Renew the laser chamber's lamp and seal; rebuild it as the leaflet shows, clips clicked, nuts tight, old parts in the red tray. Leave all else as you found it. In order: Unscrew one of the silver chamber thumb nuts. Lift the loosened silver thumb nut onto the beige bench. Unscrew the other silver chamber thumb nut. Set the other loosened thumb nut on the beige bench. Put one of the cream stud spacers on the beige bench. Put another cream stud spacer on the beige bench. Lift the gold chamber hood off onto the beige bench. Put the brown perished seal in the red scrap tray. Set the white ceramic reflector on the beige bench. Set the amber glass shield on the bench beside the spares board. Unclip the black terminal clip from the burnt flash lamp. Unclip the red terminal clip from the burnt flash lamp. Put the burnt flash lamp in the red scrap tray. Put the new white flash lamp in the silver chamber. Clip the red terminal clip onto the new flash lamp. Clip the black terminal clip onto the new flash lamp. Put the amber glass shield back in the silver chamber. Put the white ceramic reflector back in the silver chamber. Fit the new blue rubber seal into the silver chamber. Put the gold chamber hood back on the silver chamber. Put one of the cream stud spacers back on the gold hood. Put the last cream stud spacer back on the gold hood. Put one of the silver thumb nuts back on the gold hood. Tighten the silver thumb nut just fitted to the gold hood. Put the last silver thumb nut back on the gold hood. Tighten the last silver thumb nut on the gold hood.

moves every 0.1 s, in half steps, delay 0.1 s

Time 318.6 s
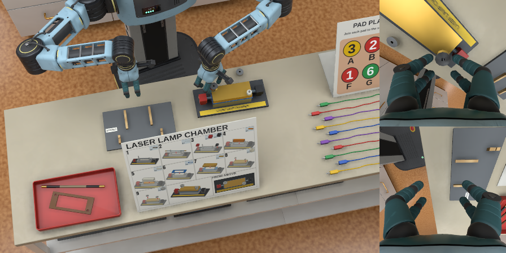C567 R440921470500600500516500401070t519457631i519543631m481543631r481457631e367885477 L508933475500600500444500417034t518525631i519475631m481475631r481524631e564881527

L497498478500346500500
L501498480498346500500
L507498479498346500500
L511498482498346500500
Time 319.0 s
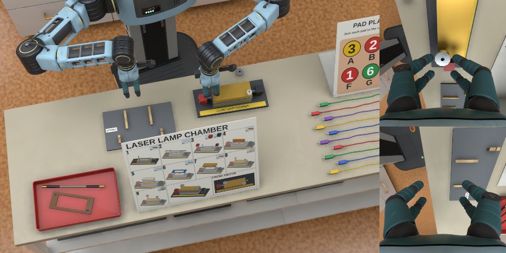C567 R440921470500600500516500401070t519457631i519543631m481543631r481457631e367885477 L507933471500600500528500404034t518525631i519475631m481475631r481524631e562880525

L518500483500346500500
L520500489500346500500e498484502
L523498492500346500500
L524498498500346500500
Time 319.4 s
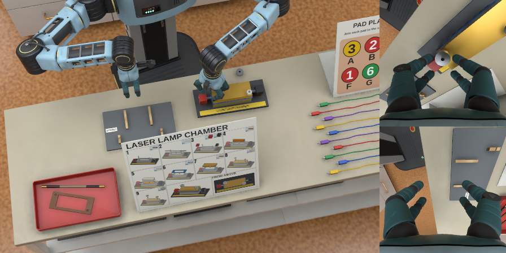C567 R440921470500600500516500401070t519457631i519543631m481543631r481457631e367885477 L510933468500600500592500460034t518525631i519475631m481475631r481524631e561878525

L525498502500346500500
L521500505500372500500
L513498504500418500500
hold
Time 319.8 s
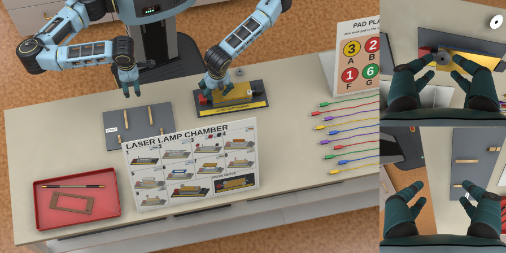C567 R440921470500600500516500401070t519457631i519543631m481543631r481457631e367885477 L513933468500600500592500539034t518525631i519475631m481475631r481524631e562876527

hold
hold
hold
Lt500495500i500505500m500504500r500496500
L500500502500502500500t500490500
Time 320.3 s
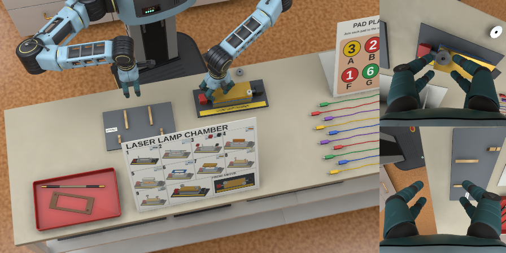C567 R440921470500600500516500401070t519457631i519543631m481543631r481457631e367885477 L514933468500600500588500548033t518525631i519475631m481475631r481524631e563875527

L500500502500506500500t500496500i500506499m500504500r500496500
L498500502500508500500t500502500i500505500m500504500r500496500
L496500501500518500500i500501500m500504500r500496500
L494500501500532500500m500504500r500496500
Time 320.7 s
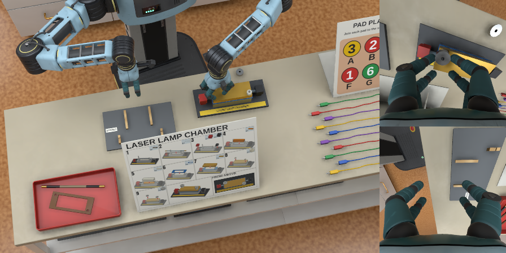C567 R440921470500600500516500401070t519457631i519543631m481543631r481457631e367885477 L514933468500600500589500545026t518522631i519480631m481480631r481519631e563875527

L490500500500570500500t500496499i500505498m500503499r500497499
L484498501498608500500t500490497i500514495m500511496r500489496
L480498503498636500500t500486495i500522491m500518492r500483492
L479498505498646500500t500485494i500525489m500519491r500481491
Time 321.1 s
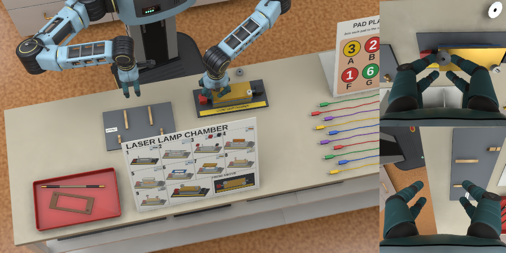C567 R440921470500600500516500401070t519457631i519543631m481543631r481457631e367885477 L511933468500600500600500505022t518520630i519481631m481488629r481512629e562876526

L480498511500650500500t500486495m500512494r500488494e492508491
L480498515500652500500t500485495i500526489m500510495r500490495e495506495
L485498521500652500500
L487498522500652500500
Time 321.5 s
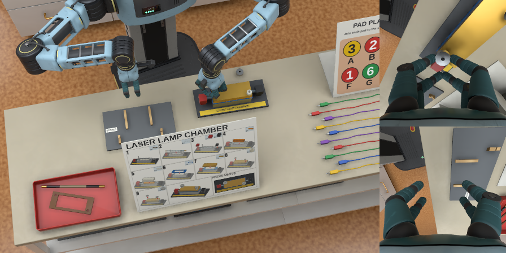C567 R440921470500600500516500401070t519457631i519543631m481543631r481457631e367885477 L508933470500600500561500421021t518519630i519482631m481494626r481506626e561878525

L494498525500652500500
L498498527500652500500
L504498526500652500500
L508498525500652500500
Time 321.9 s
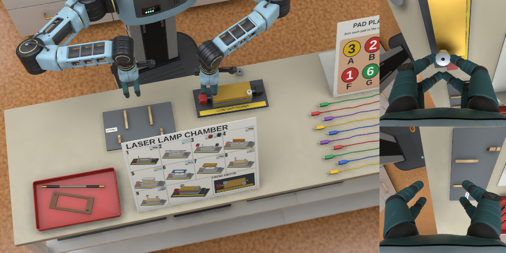C567 R440921470500600500516500401070t519457631i519543631m481543631r481457631e367885477 L507933473500600500491500400021t518519630i519482631m481494626r481506626e562880525

L514498522500652500500
L517498519500652500500e516510514
L521500515498652500500e517506516
L524500510500652500500
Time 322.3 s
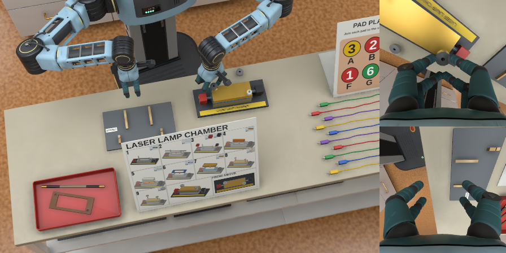C567 R440921470500600500516500401070t519457631i519543631m481543631r481457631e367885477 L509933476500600500418500443021t518519630i519482631m481494626r481506626e565883527

L525498504500654500500
L524498500500654500500
L523498494500652500500
L521498491500652500500
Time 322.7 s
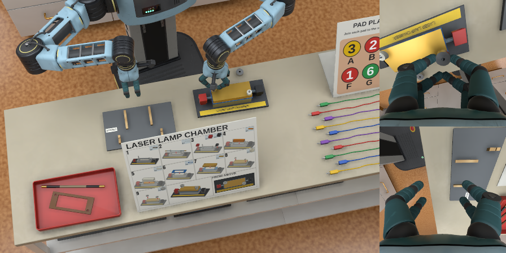C567 R440921470500600500516500401070t519457631i519543631m481543631r481457631e367885477 L513933477500600500403500526021t518519630i519482631m481494626r481506626e567884530

L518498485500652500500
L513500482500652500500
L509500480500652500500e492504491
L505498479500652500500e490500489
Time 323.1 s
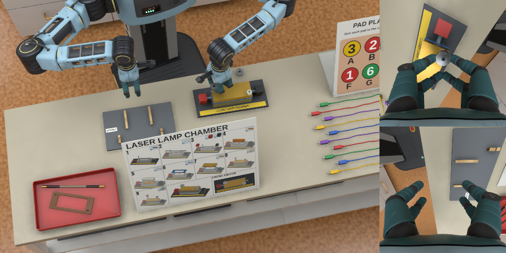C567 R440921470500600500516500401070t519457631i519543631m481543631r481457631e367885477 L516933474500600500456500590021t518519630i519482631m481494626r481506626e568886530

L498498478500652500500
L495498479500644500500
L496498486500604500500
L497498494500558500500
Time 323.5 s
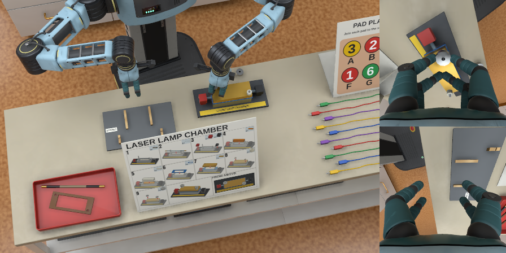C567 R440921470500600500516500401070t519457631i519543631m481543631r481457631e367885477 L516933471500600500538500593021t518519630i519482631m481494626r481506626e566887528

hold
hold
hold
hold
L501498504500494500500t500492498i500513495m500505498r500495498
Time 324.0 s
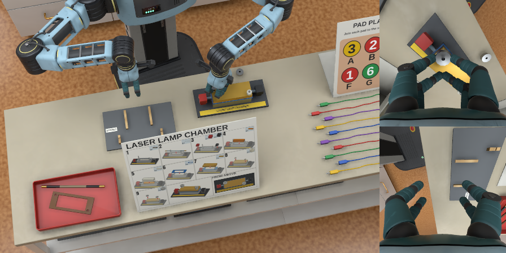C567 R440921470500600500516500401070t519457631i519543631m481543631r481457631e367885477 L515933470500600500552500585021t518519630i519482631m481494626r481506626e565887527

L501498506500480500500t500501500i500501500m500501500r500501500
L504498512500440500500t500502500i500498500m500498500r500502500
L505500519498396500500t500504500i500496500m500496500r500504500
L504500524498364500500t500505500i500494500m500489502r500510502
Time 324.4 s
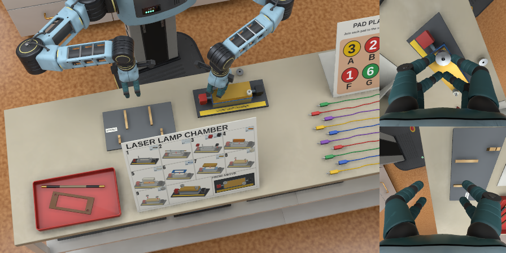C567 R440921470500600500516500401070t519457631i519543631m481543631r481457631e367885477 L516933471500600500536500593026t518522631i519479631m481493627r481508627e566887527

L500500526500352500500t500505500m500487503r500512503
L494498525500348502500t500501500m500488503r500512503e505490507
L490498524500346502500i500499500m500491503r500509503e505490507
L485498521500346500500r500506502e503486506
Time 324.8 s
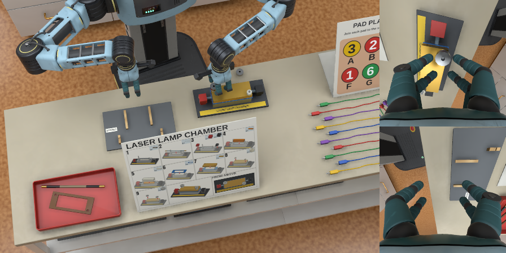C567 R440921470500600500516500401070t519457631i519543631m481543631r481457631e367885477 L516933475500600500455500589035t518526631i519475631m481480629r481520629e568887530

L482500517500346500500m500496501
L478500512500346500500
L475500508500346500500r500501500
L474498502500346500500r500501500
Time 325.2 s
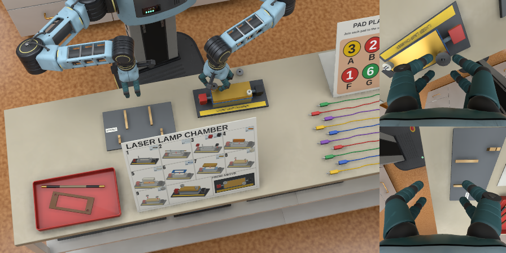C567 R440921470500600500516500401070t519457631i519543631m481543631r481457631e367885477 L513933477500600500403500523034t518525631i519475631m481475631r481524631e568884530

L475498498500346500500
L478498491500344500500e484484486
L482500489500346500500
L485500484500346500500
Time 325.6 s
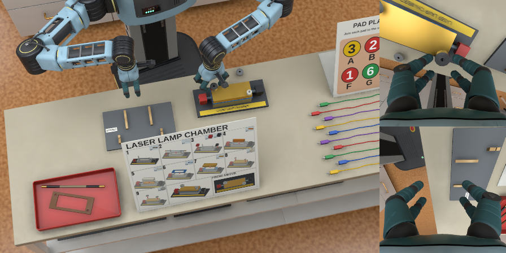C567 R440921470500600500516500401070t519457631i519543631m481543631r481457631e367885477 L509933476500600500420500440034t518525631i519475631m481475631r481525631e565883528

L489498482498346500500
L495498479498346500500
L498498478500346500500
L505500479500346500500
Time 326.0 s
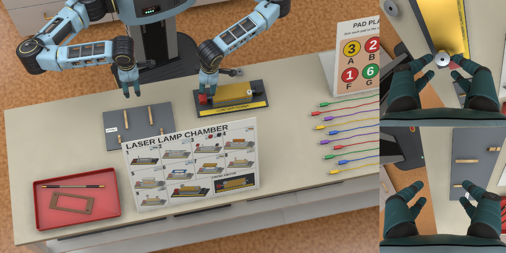C567 R440921470500600500516500401070t519457631i519543631m481543631r481457631e367885477 L507933473500600500495500400034t518525631i519475631m481475631r481525631e563881526

L509500480500346500500
L515498481500346500500e494484499
L518498485500346500500
L523498490500346500500
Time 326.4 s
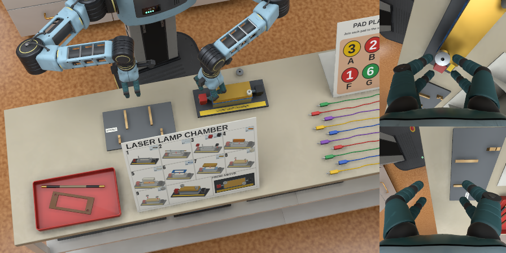C567 R440921470500600500516500401070t519457631i519543631m481543631r481457631e367885477 L508933469500600500574500432034t518525631i519475631m481475631r481525631e561879525

L524498496500346500500
L524500500500346500500
L523500504500354500500
L517500505500394498500
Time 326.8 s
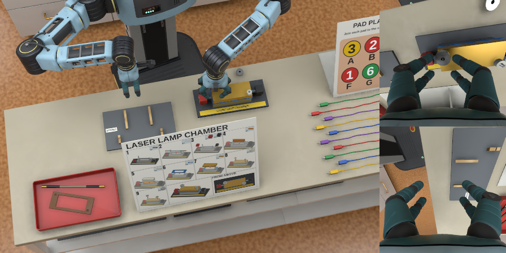C567 R440921470500600500516500401070t519457631i519543631m481543631r481457631e367885477 L512933468500600500599500514034t518525631i519475631m481475631r481525631e562877526

L509498505
L503498504500478500500
hold
hold
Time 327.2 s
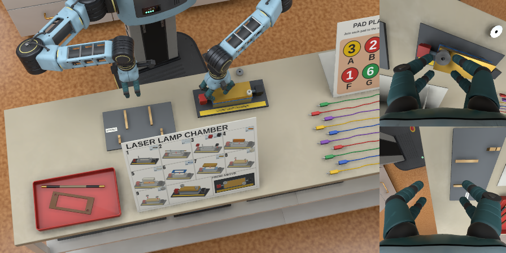C567 R440921470500600500516500401070t519457631i519543631m481543631r481457631e367885477 L514933468500600500588500548034t518525631i519475631m481475631r481525631e563876527

hold
L500500502500502500500t500489500i500512499m500512500r500488500
L500500502500504500500
L500500502500506500500t500495501i500505500m500505500r500495500
L498500502500508500500t500491496i500516493m500513494r500487494
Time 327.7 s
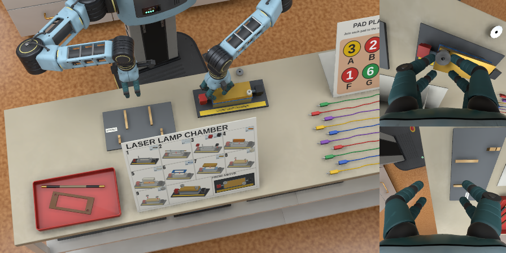C567 R440921470500600500516500401070t519457631i519543631m481543631r481457631e367885477 L514933468500600500588500547023t518520631i519480631m481482631r481517631e563876527

L496500501500516500500t500476487i500537477m500532479r500468479
L494500501500532500500t500465476i500550458m500543461r500457461
L490498500498570500500i500549458m500534468r500466468
L482498501498610500500t500463476i500550456m500535468r500465468
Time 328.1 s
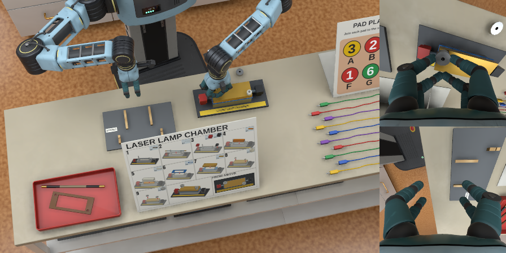C567 R440921470500600500516500401070t519457631i519543631m481543631r481457631e367885477 L513933468500600500592500540019t518518630i519482630m481495625r481505625e562876527

L478498502500640500500t501464477
L475498506500652500500e490508487
L478498512500656500500
L481498517500656500500
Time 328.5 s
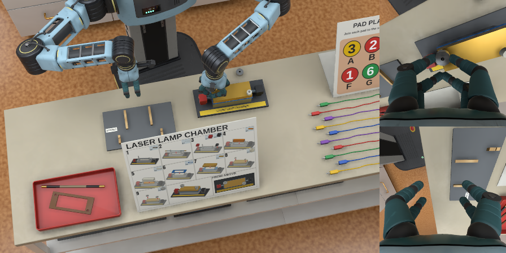C567 R440921470500600500516500401070t519457631i519543631m481543631r481457631e367885477 L510933468500600500596500472019t519518629i519482631m481495625r481504625e561878525

L485498523498656500500
L490498526500656500500
L494498527498656500500
L501498528500656498500
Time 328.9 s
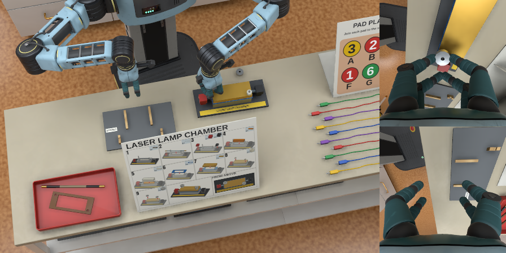C567 R440921470500600500516500401070t519457631i519543631m481543631r481457631e367885477 L507933471500600500528500404019t520518629i519482631m481495625r481504625e562880525

L506498527498656500500
L512498524500654500500e514506512
L513498520500634500500
L514498514500610500500
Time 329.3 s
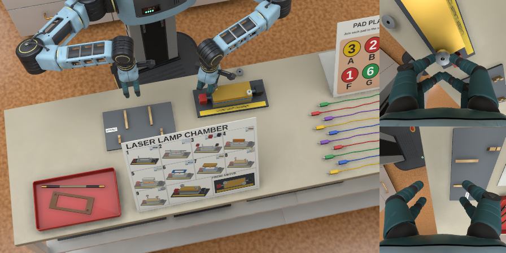C567 R440921470500600500516500401070t519457631i519543631m481543631r481457631e367885477 L507933475500600500453500412019t520517629i519482631m481495625r481504625e564882526

L514498510498590500500
L513498508498582500500
L513498506498580500500
L515498504500578500500
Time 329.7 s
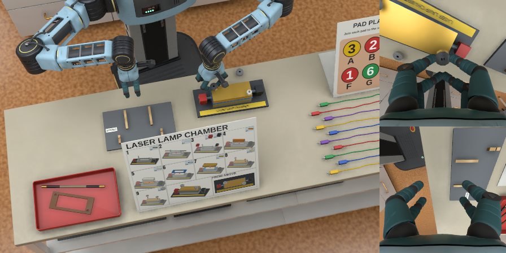C567 R440921470500600500516500401070t519457631i519543631m481543631r481457631e367885477 L509933477500600500412500452019t520518629i519482631m481495625r481504625e566883528

L514496502500578500500
L514496502500578500500
L514498500498580500500
L514498498498580500500
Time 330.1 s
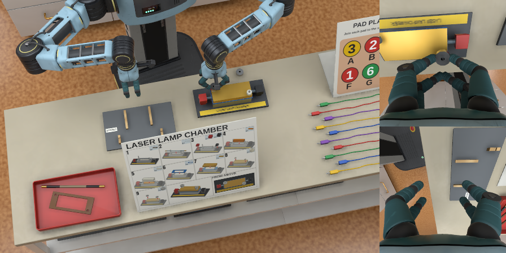C567 R440921470500600500516500401070t519457631i519543631m481543631r481457631e367885477 L511933477500600501400500495019t520518629i519482631m481495625r481504625e567884529

L514498496498580500500
L513498494500580502500t498464477i501550455
L511498494500580502500t498464478i501550455
L511498492500580500500i501550455
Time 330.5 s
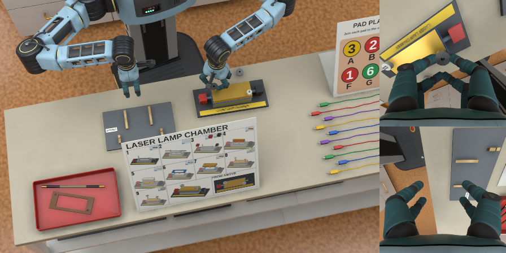C567 R440921470500600500516500401070t519457631i519543631m481543631r481457631e367885477 L513933477500600500408500540019t519518629i519482631m481495625r481504625e568885530

L511498492500580500500i501550455
L509498492500576500500i501550455
L507498493500562500500i501550455e498498498
L505498493498548502500i501550455e498496498
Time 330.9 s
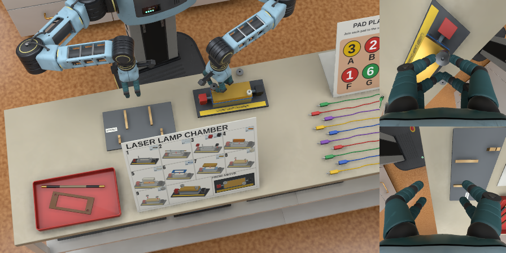C567 R440921470500600500516500401070t519457631i519543631m481543631r481457631e367885477 L515933476501600501434500576019t518518630i519482631m481495625r481504625e568886530

L498500502500490500500i501550455
Li501550455
Li501550455
Li501550455
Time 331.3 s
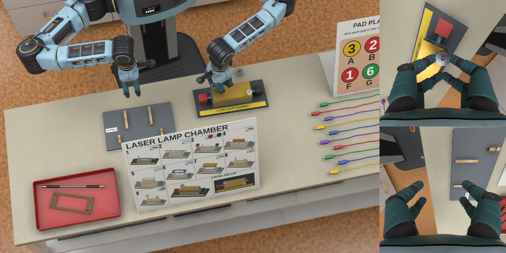C567 R440921470500600500516500401070t519457631i519543631m481543631r481457631e367885477 L515933475500600500441500580019t518518630i519482630m481495625r481504625e568886530

L500498502i501550455
Lt501473487i501541473m500527480r500473480
Lt500492497i501514495m500509495r500491495
L500496502498500502500t500501500i500499500m500499500r500501500
L500494502t500503500i500497500m500497500r500503500
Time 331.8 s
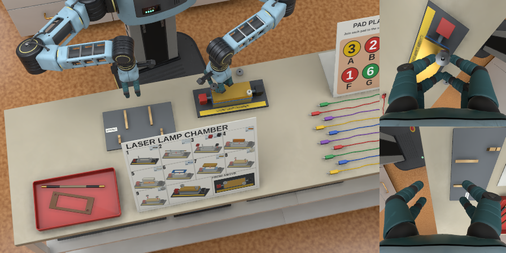C567 R440921470500600500516500401070t519457631i519543631m481543631r481457631e367885477 L515933475501600500438500578021t518519630i519481631m481494626r481505626e568886530

L500486502t500505500i500495500m500494501r500506501
L500472502t500507500i500494500m500487503r500513503
L503456504500502500500t500505501m500486504r500514504
L508442511500508500500t501501501m500488504r500513504
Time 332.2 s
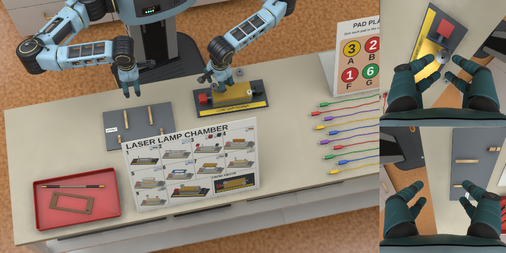C567 R440921470500600500516500401070t519457631i519543631m481543631r481457631e367885477 L515931475500600500438500578033t518526630i519476631m481485628r481514628e568885530

L522438521500514500500i500499500m500492502
L547456543500524500500m500495501r500505501
L571480564500528500500
L590504581502532500500r500502500
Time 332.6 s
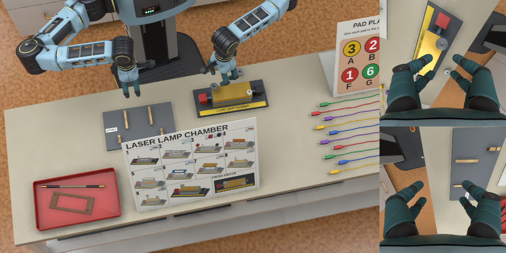C567 R440921470500600500516500401070t519457631i519543631m481543631r481457631e367885477 L520922479500600499445500584035t519526631i519474631m481476630r481524631e570882533

L597520588502534500500t500501500
L592542582502534500500
L580562570502534500500
L557574552502534498500
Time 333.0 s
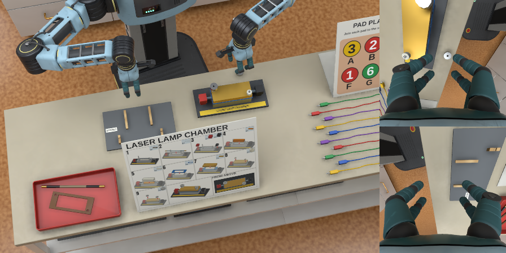C567 R441921470500600500516500401070t519457631i519543631m481543631r481457631e367885477 L535926492499600499462501592036t519526631i519474631m481475631r481526631e580886550

L534574533502532498500
L515560518502528498500
L505542507502522500500
L501526504
